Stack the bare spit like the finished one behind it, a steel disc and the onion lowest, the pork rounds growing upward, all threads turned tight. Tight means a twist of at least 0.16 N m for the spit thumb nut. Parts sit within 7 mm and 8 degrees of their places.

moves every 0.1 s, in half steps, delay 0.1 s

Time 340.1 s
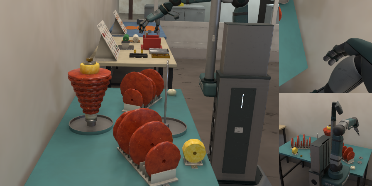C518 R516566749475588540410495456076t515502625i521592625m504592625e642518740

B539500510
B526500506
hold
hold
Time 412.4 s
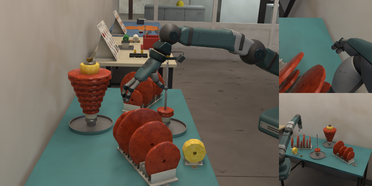C518 R511599537509598515411515457096t515466609i521626610m504628611e613560571

R500570500t500503502i500495504m500494504
R500570500t500508505i500494504m500495504
R500570500t500509506i500495504m500495504
R500576500t500510506i500494504m500495504
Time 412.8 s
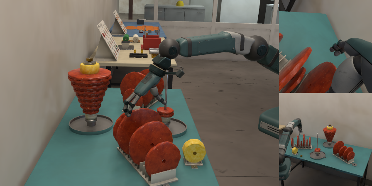C518 R511612537509599515411515457096t515471613i521621615m504621616e615558571

R502586499t500507504i500495503m500495503
R503594501t500505503i500494504m500495504
R500602500t500501501i500499500m500499500
R500598500t500497498i500496502m500497501
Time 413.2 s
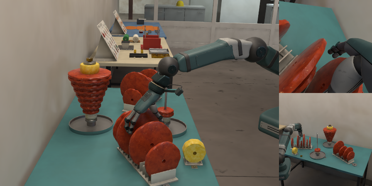C518 R511632537509598515411515457096t515481620i521613620m504615621e613561570

R500578500t500497498i500497502m500496502
R501554502t500502501
R501538502i500496503m500496503
R500528500m500497502
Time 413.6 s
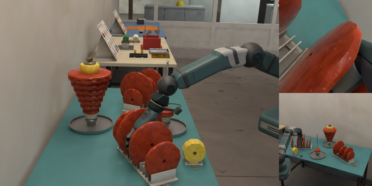C518 R511647537509598515411515457096t515480619i521611622m504611623e611565570

R500516500t500503501i500496502m500499501
Rt500507502i500495501m500497500
Rt500502501i500499500m500499500
Rt500502501i500497501m500498501
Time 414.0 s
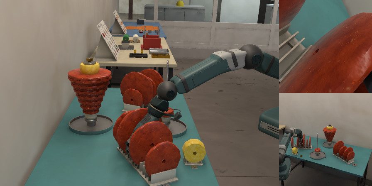C518 R511650537509599515411515457096t515485621i521606624m504609624e610566570

Rt500506501i500495502m500497501
Rt500513503i500490503m500495501
Rt500513503i500490503m500495501
Rt500512503i500489502m500494501
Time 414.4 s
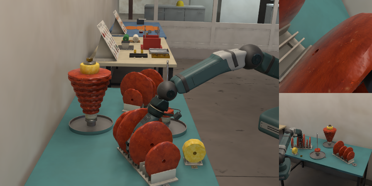C518 R511650537509599515411514457096t515491623i521603625m504605625e610566570

Ri499490503
Rt501511503
Rt501512503i499491502m500497500
Rt501517504i500485501m500492500
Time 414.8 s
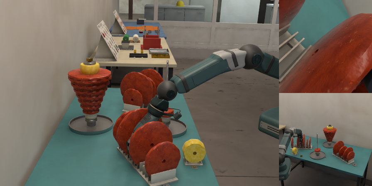C518 R511650537509599515411515457093t515493624i521601626m504601626e610566570

hold
hold
R502474499
R502440499
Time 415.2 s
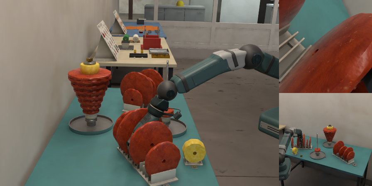C518 R511650537509598515411515457091t515494625i522600625m503598625e610566570

R499400498t500515502i498485502m501497500
R500378500
R500366500
R503364501t501513502i498483502m501500500
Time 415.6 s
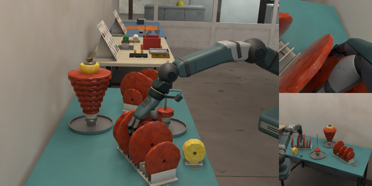C518 R511626537509599515411514457087t515496625i522601625m503595626e614559571

R502364503498502501500
R504368509497506502500
R510374529490518507500
R516386549483530511500
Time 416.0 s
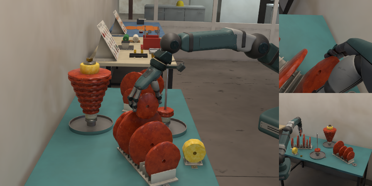C518 R511602538508599513410512459088t515495625i522600625m503595626e616556572

R520414566476540514500
R524446573472544516500
R525472577471544517500
R528480578469544518500
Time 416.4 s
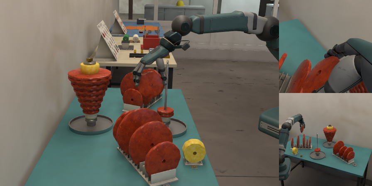C518 R515587550498600494401498485088t515495625i522600625m503595626e628540579

R528484578469544518500
R528486578467542519500
R529484579467542519500
R529484579466540520500t502513502i497484502m502500500
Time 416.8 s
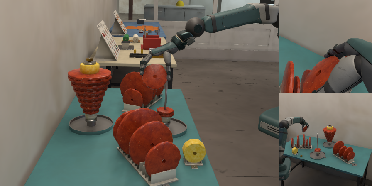C518 R520584565480595475403484518088t515495625i522600625m503595626e644528587

R528486578466540520500
R528488578464538522500
R529488579464538522500
R529488579463536524500
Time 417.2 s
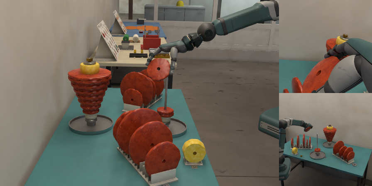C518 R525580582454579459417479552088t515494625i521599625m504595626e659521592

R528488578462534525500
R528488578462532525500
R528488578463532527500
R529488579461530528500
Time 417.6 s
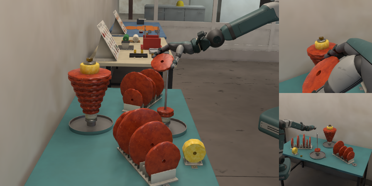C518 R530577595434559454434482572088t515494625i521599625m504595626e665520593

R529490579461528531500
R529490579462526533500
R528490578462524533500
R524494573463520532500
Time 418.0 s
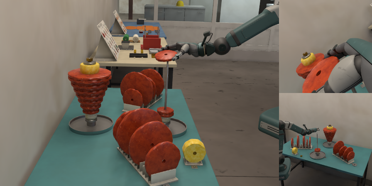C518 R535574610415530456452491587088t515494625i521599625m504595626e669519595

R518514553473514525500
R509532532486508514500
R503526515
hold
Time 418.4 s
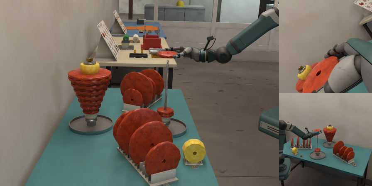C518 R538576620408510461461500592088t515494625i521599625m504595626e666520597

hold
hold
R500500500
R503504501499500498500
R503508501498500497500
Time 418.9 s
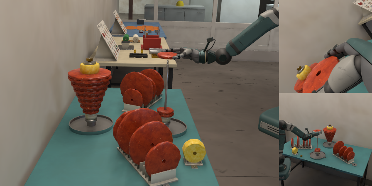C518 R538577620408510461461500592088t515494625i521599625m504595626e664520597

R501510502497500495500
R501510502
R501508502499500498500
R500510500
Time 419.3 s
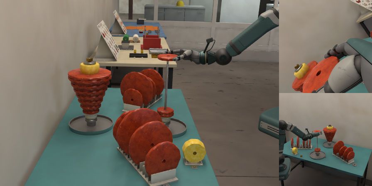C518 R538579620409511461461502592088t515494625i521599625m504595626e664520597

R500510500
R500512500
R500510500
R500510500
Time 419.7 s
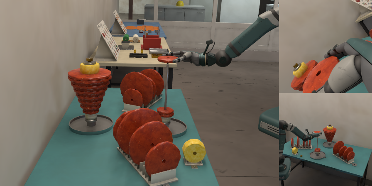C518 R538581621409512461461502592088t515494625i521599625m504595626e663521598

R500506500
Rt500513503i497483502m503500501
hold
hold
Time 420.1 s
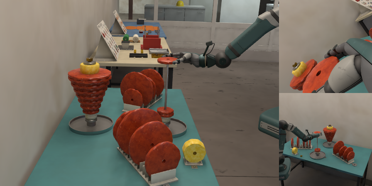C518 R538582621409512461461502592089t515493625i521599625m504595626e662521598

R500520500
R500544500
R498576501
R500598500
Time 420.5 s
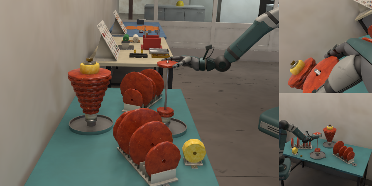C518 R538588620409512461461502592089t514493625i521599625m504595627e659522599

R501620502
R500630500
R500636500t502514503i497484502
R500634500497500499500
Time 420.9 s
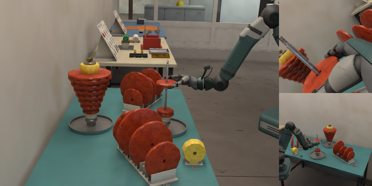C518 R538616621409512461461502592089t514493625i521599625m504595627e636534604

R501616502
R501590502500500500500
R503564501
R500544500t502510502i498487502m502499500
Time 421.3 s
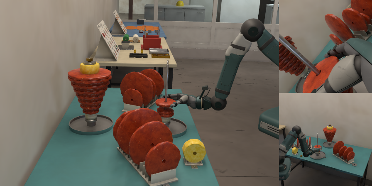C518 R538635621409511461461503592089t515494625i521600625m504595627e623545608

R500524500t501503501i499496501m501500500
Rt500499500i500501500m500501500
Rt500497499i500503500m500504500
Rt500496498m500506500
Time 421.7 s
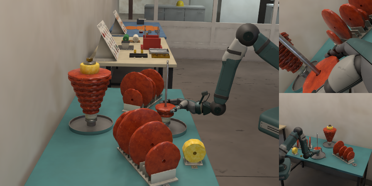C518 R538639621409511461461503592092t514492624i522602625m504596627e619550609

Rt500492496i499507498m501512498
Rt500495498m501513497
Ri500504499m501511497
Rm500503499
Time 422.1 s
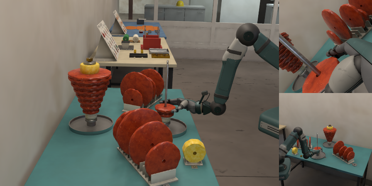C518 R538639621409512461461503592096t515486622i521609623m504610624e619550609

Ri500498501m500498501
hold
Rm500498500
hold
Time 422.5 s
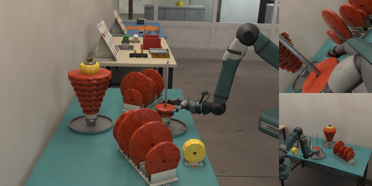C518 R538639621409512461461503592096t515486622i521607624m504608625e619550609

R504496502t501498499i500503498m500502498
R523484509500502500500
R542466516500506500500t500495497i500507496m500505497
R551440519502506499500t500496498m500504498
R547414519502506499500
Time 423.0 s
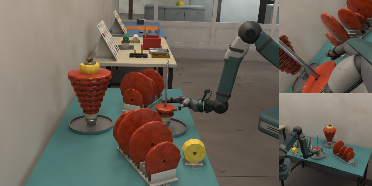C518 R543635623408512463464503593096t515483620i521608623m504611622e626543609

R529388512
R511372505
R500366500502500499500
R497364502505500497500
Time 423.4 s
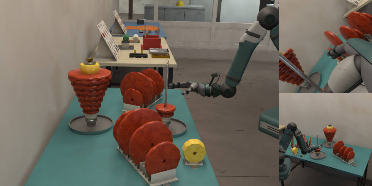C518 R548611625407512466466502594096t515481619i521610622m504613621e648527603

R489372505511498491500
R482380509519498482500
R471402514527496472500
R466424518533494466500
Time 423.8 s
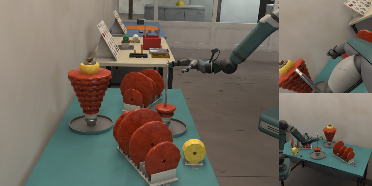C518 R546589626408521466465498594096t515481619i521610622m504613621e665520598

R461446521537490461500
R459458522540488459500t500501500m500499500
R459466522540484459500
R458468520537482458500
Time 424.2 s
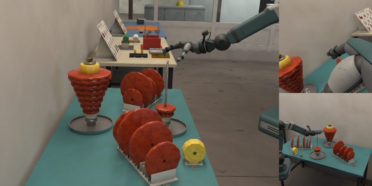C518 R538577630422556471455483588096t515482619i521610622m504613621e669519597

R458468520536480460500
R458468520536476460500
R457470522534474461500
R456470520532472462500
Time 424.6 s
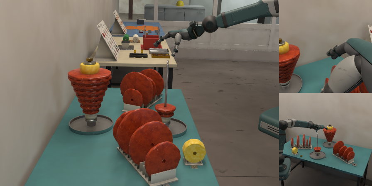C518 R531572634443579477439478576096t515482619i521610622m504612621e663521599

R456470520531470463500
R457472519531468463500m500500501
R459474518527468465500
R462480515523468470500
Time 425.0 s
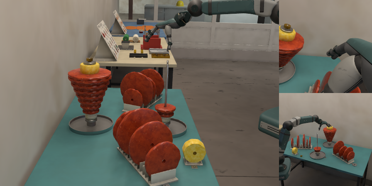C518 R522566639475596489417484554096t515482619i521610622m504612622e643529606

R466492513520470472500
R467510512518470473500
R470552513516472477500
R473594511514476481500
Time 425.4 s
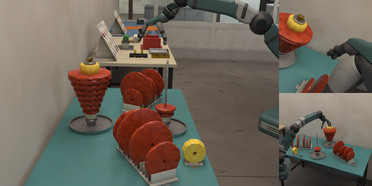C518 R516566643496600500406496533096t515482619i521610622m504612622e626543611

R486618507507486488500
R494622502504494495500
R500602500
R502574499
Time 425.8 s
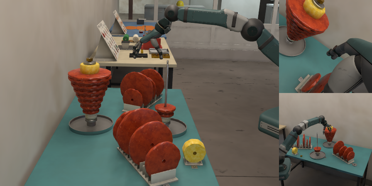C518 R514590644504600505403502524096t515482619i521610622m504612622e625544611

R501540502
hold
hold
hold
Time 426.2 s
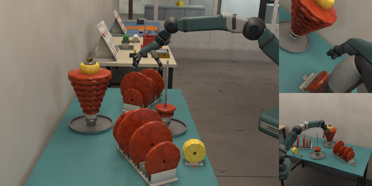C518 R514598644503600505403502524096t515482619i521610622m504612622e625544611

R500498500500500500500
hold
hold
R500498500
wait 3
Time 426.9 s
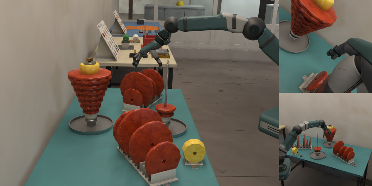C518 R514597644503600505403502524096t515482619i521611622m504612622e625544611

B504500497
B515500487
B531499473
B546498460
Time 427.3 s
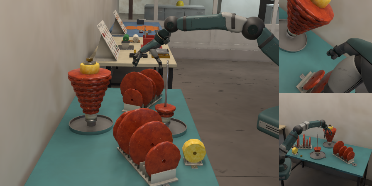C518 R513597654503600505404502527096t515482619i521611622m504612622e624544618

R499502506 B555498453
R501500502 B558498453
B554498455
B545498462
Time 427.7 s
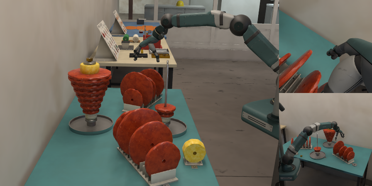C518 R513597693504600504408502538096t515482619i521611622m504612622e619544640

B530499474
R499496496 B514500489
R498498494
hold
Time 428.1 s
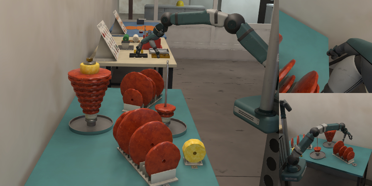C518 R515597713504600504410502544096t515482619i521611622m504612622e618544657

hold
R502500503
hold
hold
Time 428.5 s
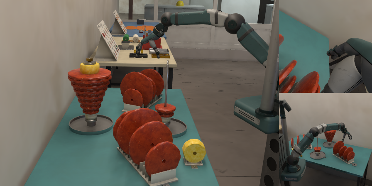C518 R515597712504600504410502544096t515482619i521611622m504612622e618544657

hold
R500528500
R499560498
R499598498
R499620498
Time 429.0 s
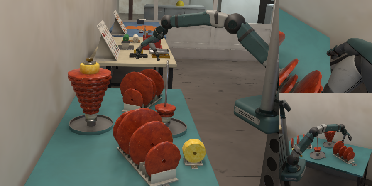C518 R515603712504600504410502544096t515482619i521611622m504612622e617544657

R499628498
R499626498
R499618498
R500606500t500501501i500498500m500499500
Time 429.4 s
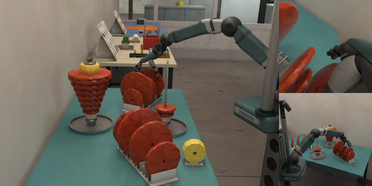C518 R515627712504600504410502544096t515482619i521611622m504612622e614549659

R500582500t500502501i500496501m500498500
R500560500t500502502i500498501m500496502
R500542500t500502501i500499500m500499501
R502530499t500507502i500495502m500497501
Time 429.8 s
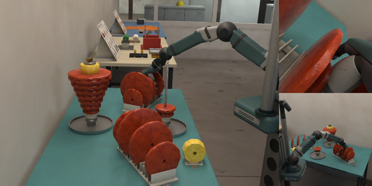C518 R515645712504600504410502544096t515483620i521605624m504611623e610555661

R502516499t500505502i501496501m500495501
R500506500i501498501m500495502
Ri500498500
Rt500502501m500496501
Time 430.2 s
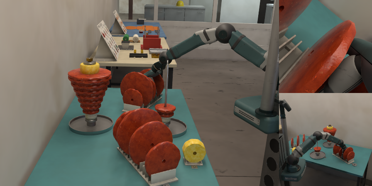C518 R515650712504600504410502544096t515488623i521604625m504605625e609557662

Rm500495500
Rt500508501
Rt500504501m500495500
Ri500500501m500495500
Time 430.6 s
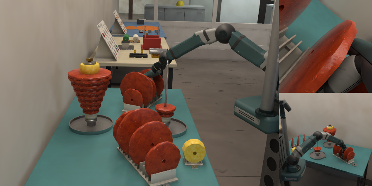C518 R515650712504600504410502544096t515490623i521602625m504601625e609557662

Rt500507502i500493502m500497501
Rt500515503i500489502m500497500
Rt500521503i500486502m500495500
hold
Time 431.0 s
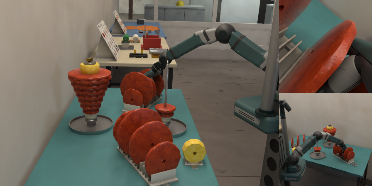C518 R515650712504600504410502544093t515492624i521600626m504600625e609557662

hold
Rm500495501
hold
hold
R500470500
